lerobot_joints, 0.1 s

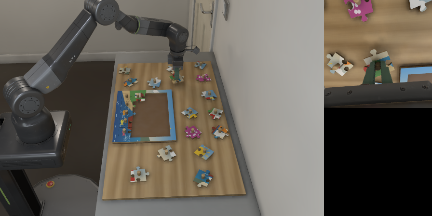R joints -34 63 50 0 67 34, 658 320 60, 0 0 -100, -1 -100 0, 12. Torso joints 506. Base. Camera 521 -913 975, 4 74 -67, 100 -6 -1
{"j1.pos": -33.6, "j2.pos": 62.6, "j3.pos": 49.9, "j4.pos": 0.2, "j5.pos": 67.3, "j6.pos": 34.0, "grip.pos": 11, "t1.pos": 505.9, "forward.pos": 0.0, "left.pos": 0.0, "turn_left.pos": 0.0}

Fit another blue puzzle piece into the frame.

{"j1.pos": -33.3, "j2.pos": 58.6, "j3.pos": 55.4, "j4.pos": 0.1, "j5.pos": 65.9, "j6.pos": 35.3, "grip.pos": 0, "t1.pos": 505.8, "forward.pos": 0.0, "left.pos": -0.1, "turn_left.pos": 0.0}
